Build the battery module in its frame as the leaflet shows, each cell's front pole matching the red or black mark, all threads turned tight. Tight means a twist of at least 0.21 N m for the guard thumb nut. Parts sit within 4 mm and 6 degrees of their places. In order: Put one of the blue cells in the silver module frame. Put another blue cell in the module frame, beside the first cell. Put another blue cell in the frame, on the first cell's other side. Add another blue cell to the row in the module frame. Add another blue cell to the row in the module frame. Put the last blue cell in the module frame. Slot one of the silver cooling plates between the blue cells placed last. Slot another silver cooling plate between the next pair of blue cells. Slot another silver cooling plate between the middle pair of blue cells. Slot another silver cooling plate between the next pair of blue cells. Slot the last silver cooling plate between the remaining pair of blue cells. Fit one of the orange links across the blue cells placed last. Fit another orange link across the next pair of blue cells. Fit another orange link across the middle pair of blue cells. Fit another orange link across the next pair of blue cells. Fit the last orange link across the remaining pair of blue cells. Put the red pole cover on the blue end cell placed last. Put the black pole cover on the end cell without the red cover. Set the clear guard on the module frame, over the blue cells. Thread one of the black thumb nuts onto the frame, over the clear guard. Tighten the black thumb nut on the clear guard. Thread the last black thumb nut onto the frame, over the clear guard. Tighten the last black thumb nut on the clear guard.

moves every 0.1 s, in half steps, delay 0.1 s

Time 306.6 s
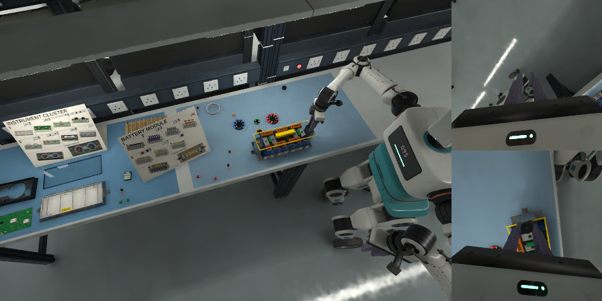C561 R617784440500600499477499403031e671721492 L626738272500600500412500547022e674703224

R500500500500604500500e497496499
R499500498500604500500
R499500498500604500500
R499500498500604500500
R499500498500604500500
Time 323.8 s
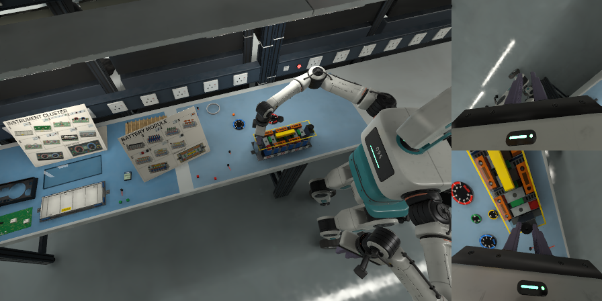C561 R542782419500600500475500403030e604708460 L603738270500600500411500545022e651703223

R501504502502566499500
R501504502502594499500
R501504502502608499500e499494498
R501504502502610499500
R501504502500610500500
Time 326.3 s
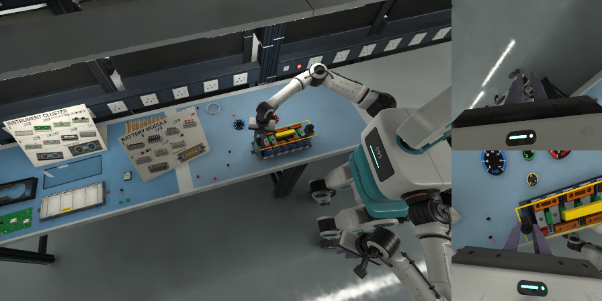C561 R542783419500600501596500472030e604702459 L603738270500600500411500545022e651703223

R500502500500522500500
hold
hold
R500502500500498500510
R500502500500498500509
hold
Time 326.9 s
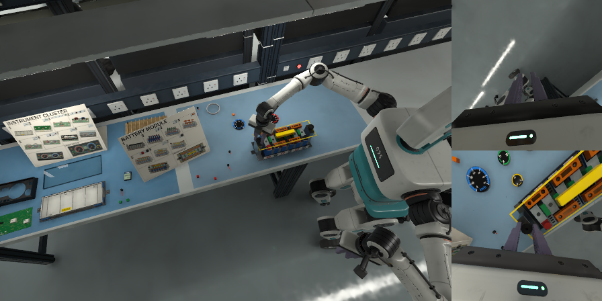C561 R542783419500600501584500446030e604701458 L603738271500600500411500545022e651703223

R500500500
R500498500500492500500
R498498501500478500500
R498500501500450500500
R500500500500420500500
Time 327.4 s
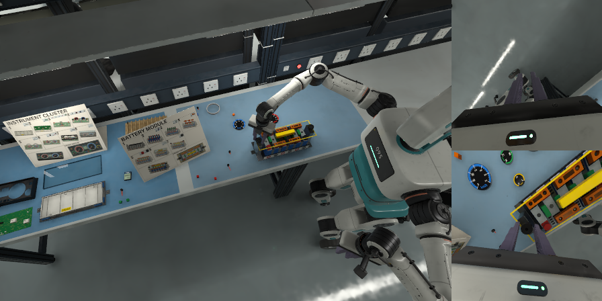C561 R542783419500600501588500453039e604702458 L603738271500600500411500545022e651703223

R500500500500402500500
R499500498500394500500
R500500500500394500500
R500500500500394500500
R500500500500394500500e500498500
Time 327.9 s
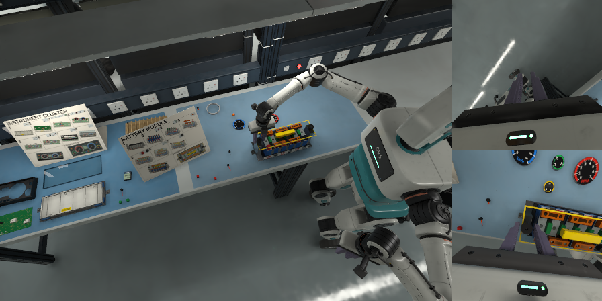C561 R542783419500600500592500538039e604703459 L603738271500600500411500545022e651703223

R500500500500394500500
R499500498498394501500
R500502500500394500500
R501500502500394500500
R500500500500394500500
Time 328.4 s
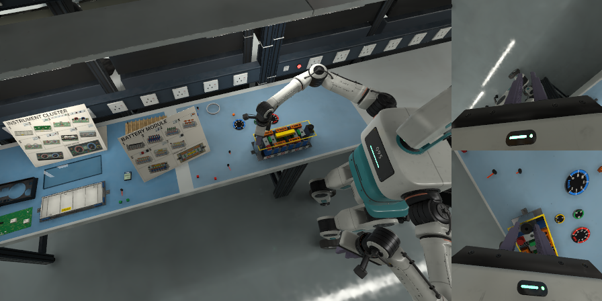C561 R542783419500600500518500598039e604704459 L603738271500600500411500545022e651703223

R500500500500396500500
R499500498500394500500
R500500500500394500500
R500500500500394500500e499496498
R500500500500394500500
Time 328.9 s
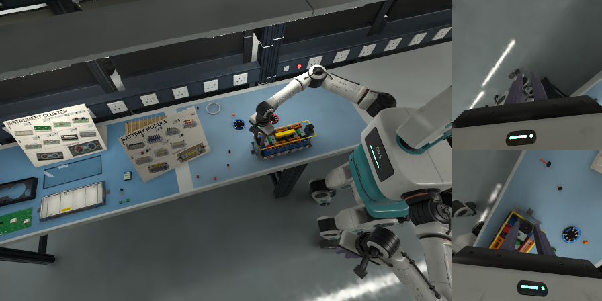C561 R542783419500600500427500568039e604706460 L603738271500600500411500545022e651703223

R500500500500394500500
R500500500500394500500
R500500500500396500500
R500500500500396500500
R501500502500394500500
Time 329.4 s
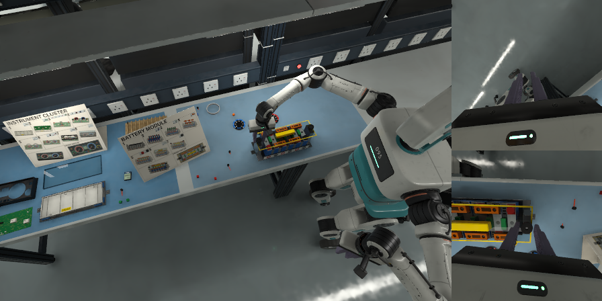C561 R542783419500600500403500475039e604707460 L603738271500600500411500545022e651703223

R501500502500394500500
R500500500502394499500
R499500498502394499500e499496496
R499500498500394500500
R500500500500418500500
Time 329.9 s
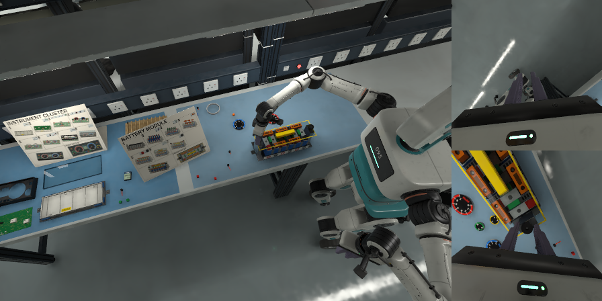C561 R542783419500600500468501405039e604708459 L603738271500600500411500545022e651703223

R501502502500460500500
hold
R500500500
R500500500500502500480
hold
hold
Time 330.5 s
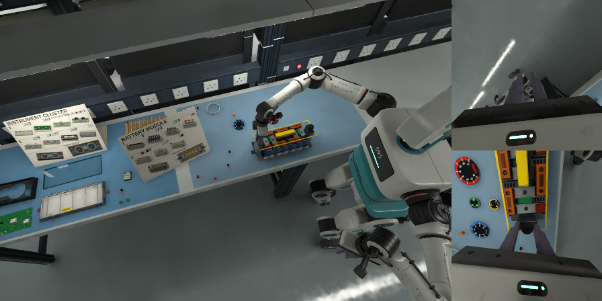C561 R542783419500600500505500400039e604708460 L603738271500600500411500545022e651703223

hold
hold
R501500502502500499500
R501500502502508499500
R501500502502522499500
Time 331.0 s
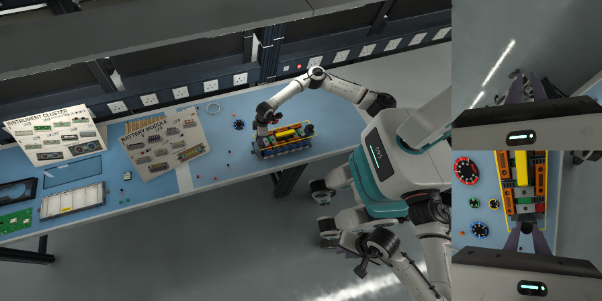C561 R542783419500600500504500400030e604708460 L603738271500600500411500545022e651703223

R501500502500548500500
R501500502500580500500
R501500502502600499500
R501498502500606500500
R501498502500606500500e500492500
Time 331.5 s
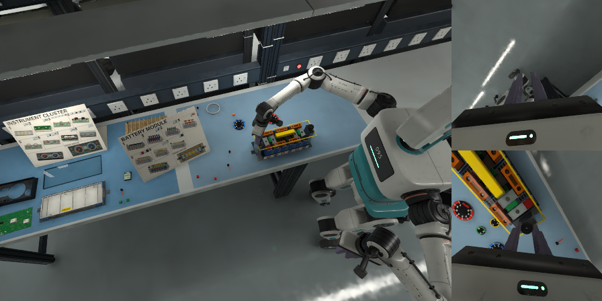C561 R542783419500600500443500418030e604708460 L603738270500600500411500545022e651703223

R501498502500606500500
R501498502500606500500
R501498502499606498500
R501498502500606500500
R501498502500606500500e500490500
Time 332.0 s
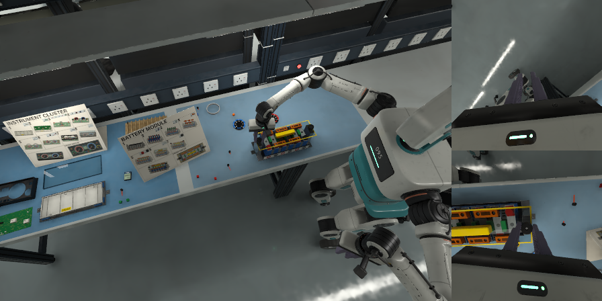C561 R542783419500600499400500504030e604707460 L603738270500600500411500545022e651703223

R501498502502606499500
R501498502502606499500
R501498502500606500500
R501498502500606500500
R501498502500606500500
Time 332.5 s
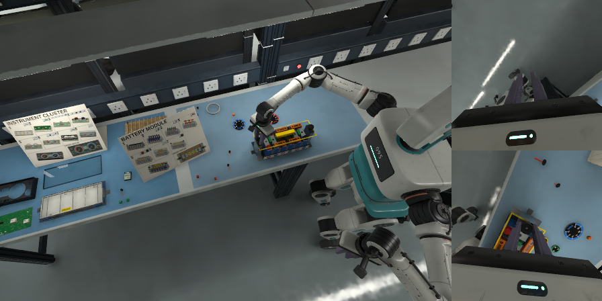C561 R542783419500600499449500586030e605706460 L603738270500600500411500545022e651703223

R501498502500606500500
R501498502500606500500e499490498
R501498502500606500500
R501498502500606500500
R501498502500606500500
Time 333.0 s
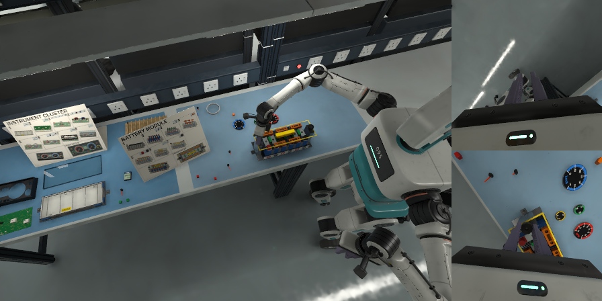C561 R542783419499600500545500589030e604704459 L603738270500600500411500545022e651703223

R501498502500606500500
R501498502500606500500e499490496
R501498502500606500500
R501498502500606500500
R501498502500606500500
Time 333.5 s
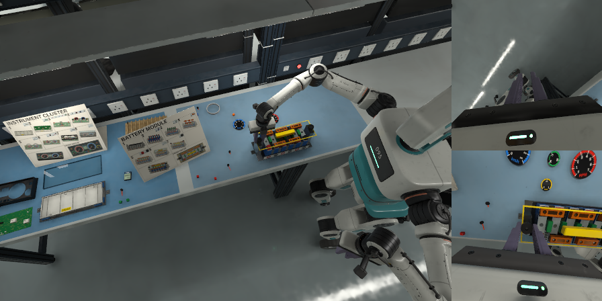C561 R542783419500600501599500511030e604703459 L603738270500600500411500545022e651703223

R501498502500606500500
R501498502500582500500
R501498502500540500500
hold
hold
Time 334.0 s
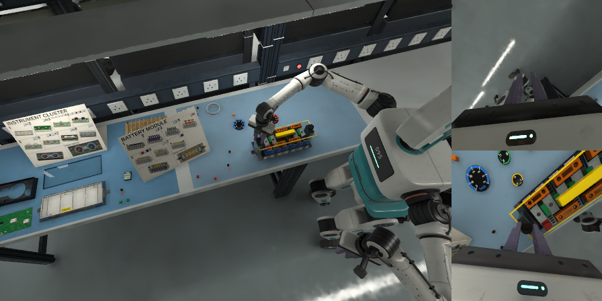C561 R542783419500600500584500446030e604702458 L603738270500600500411500545022e651703223

R501498502501500502510
R501498502501500502509
hold
hold
hold
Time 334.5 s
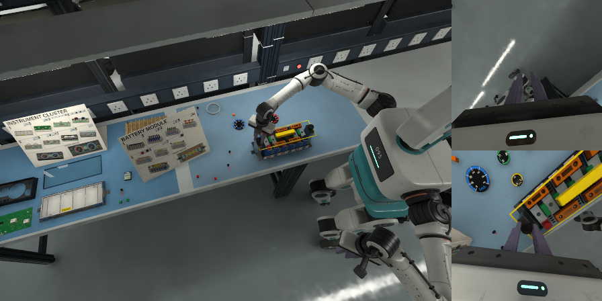C561 R542783419500600501584500446038e604702459 L603738270500600500411500545022e651703223

R500498500500498500500
R499500498500496500500
R499500498500484500500
R500502500500466500500
R500502500500436500500
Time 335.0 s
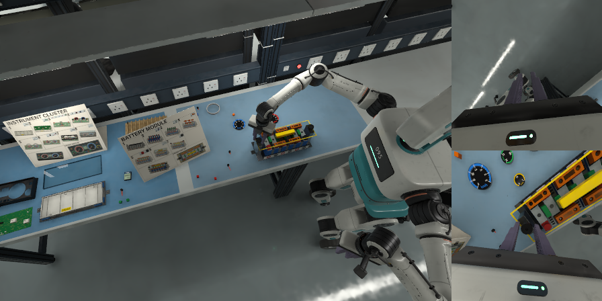C561 R542783419500600501588501453039e604702459 L603738271500600500411500545022e651703223

R500500500500408500500e501502502
R500500500500396500500
R498500501500394500500
R498500501500394500500
R500500500500394500500
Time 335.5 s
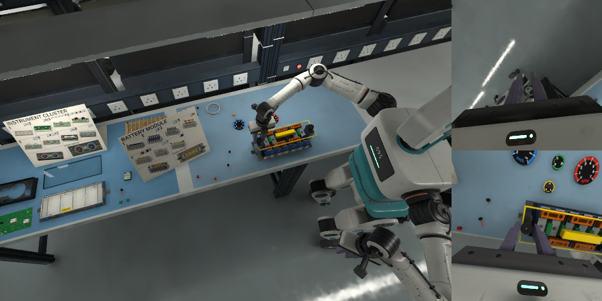C561 R541783419500600500592500539039e604703459 L603738271500600500411500545022e651703223

R502500499500394500500
R500500500500394500500e500500500
R500500500500396500500
R499500498500396500500
R500500500500394500500
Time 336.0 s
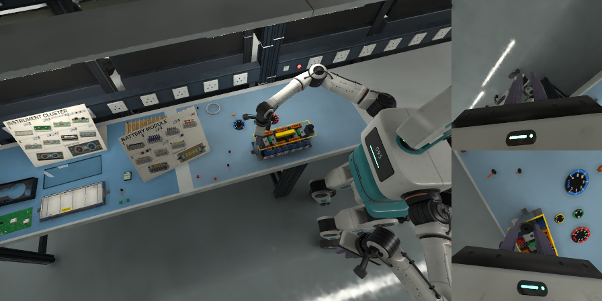C561 R542783419500600500518500598039e604705459 L603738270500600500411500545022e651703223

R500500500500394500500
R500500500498394501500
R500500500498394501500
R500500500500394500500e499496498
R500500500500394500500
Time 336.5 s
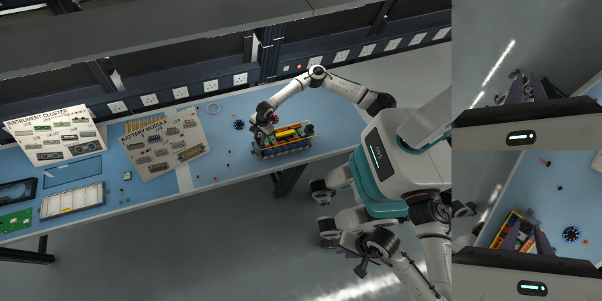C561 R542783419500600499427501568039e605706460 L603738271500600500411500545022e651703223

R499500498500394500500
R500500500500396500500
R500500500500396500500
R501500502500394500500
R501500502500394500500
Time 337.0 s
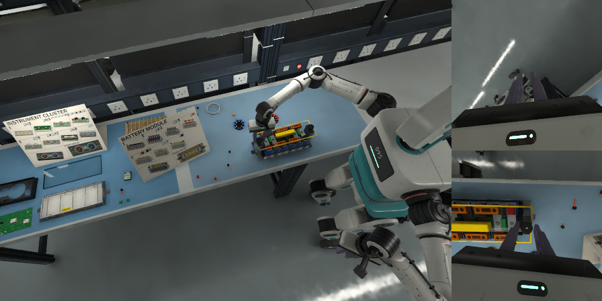C561 R542783419500600499403500476039e604707460 L603738271500600500411500545022e651703223

R500500500500394500500
R500500500500394500500
R500500500500394500500e499494498
R500500500502394499500
R499500498500402500500
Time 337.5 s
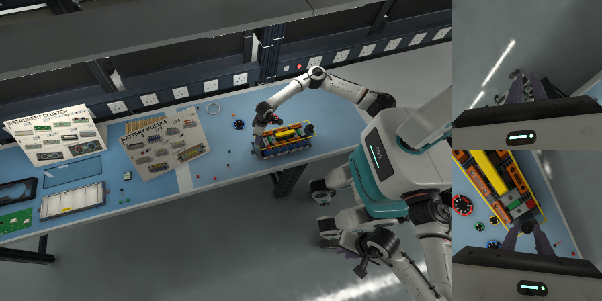C561 R542783419501600500468500405039e604708460 L603738271500600500411500545022e651703223

R500500500500440500500
R501500502500478500500
R500500500
R500500500500502500480
hold
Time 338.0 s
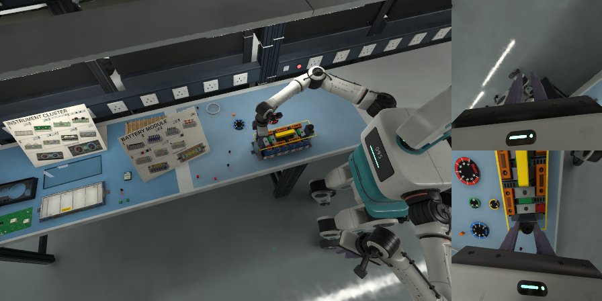C561 R542783419501600500505500400039e604708459 L603738271500600500411500545022e651703223

hold
hold
hold
hold
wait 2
R501500502500502500500
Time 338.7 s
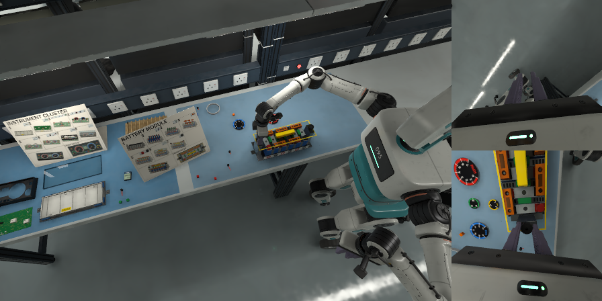C561 R542783419501600500504500400031e604708459 L603738270500600500411500545022e651703223

R501500502500514500500
R501500502502534499500
R501500502500566500500
R501500502500592500500
R501500502502604499500
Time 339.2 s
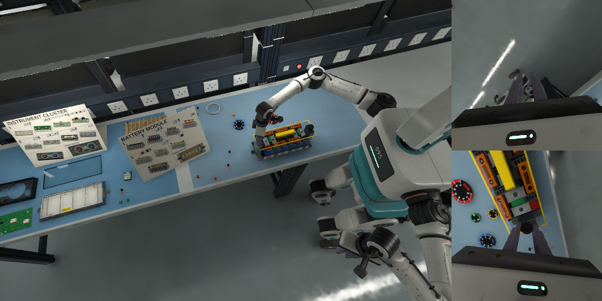C561 R542783419501600500469500405031e604708460 L603738270500600500411500545022e651703223

R501500502502606499500
R501500502500606500500
R501500502500606500500e500490500
R501500502502606499500
R501500502502606499500
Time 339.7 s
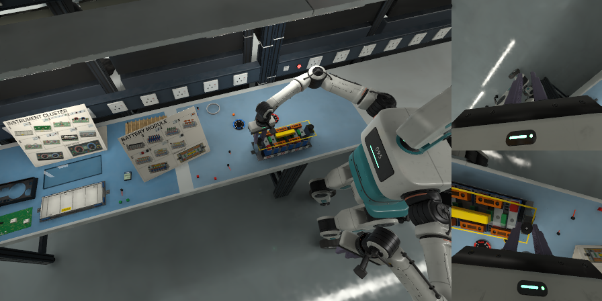C561 R542783419500600499403500475031e604707460 L603738270500600500411500545022e651703223

R501500502500606500500
R501500502500606500500
R501500502499606498500
R501500502499606498500
R501500502500606500500
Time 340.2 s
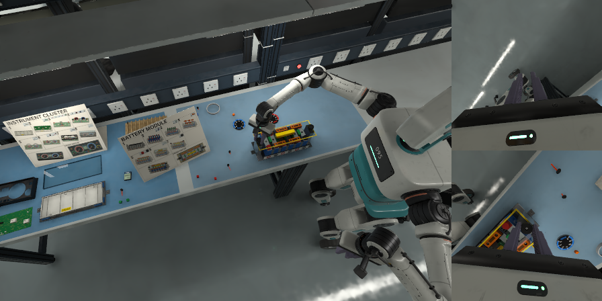C561 R542783419500600499426500568031e605706460 L603738270500600500411500545022e651703223

R501500502500606500500e497490497
R501500502499606498500
R501500502500606500500
R501500502500606500500
R501500502499606498500
